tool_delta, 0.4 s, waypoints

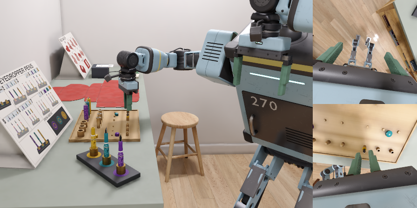R -113 455 1292, 0 100 -1, -44 1 90, 20. L 259 200 757, 0 100 0, -71 0 71, 110. Base. Camera 526, 1 32 95, 100 -2 0

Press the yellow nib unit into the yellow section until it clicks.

R501499511499500500500 L500500500 B500500500
